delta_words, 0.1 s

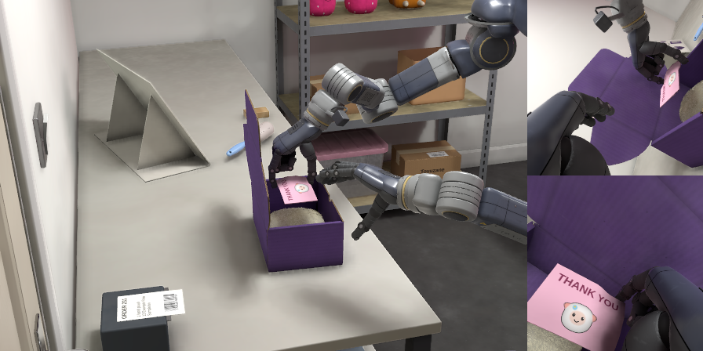R 42 664 1430, 0 100 0, -99 0 -14, 41, tips 15 9 124, 15 86 125, 6 44 73, -10 41 65, -21 39 59. L 128 607 1190, -69 69 22, 37 60 -71, 96, tips 15 12 123, 21 -106 124, 4 -107 125, -13 -108 121, -28 -104 102. Base. Camera 792, -1 41 91, 100 3 0

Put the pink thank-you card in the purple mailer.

R left 5 down 28 near 1 tipaway 0 close 2t500502500i500499500m500500500r500500500l500500500 L right 0t500500500i500500500m500500500r500500500l500500500 B500500500
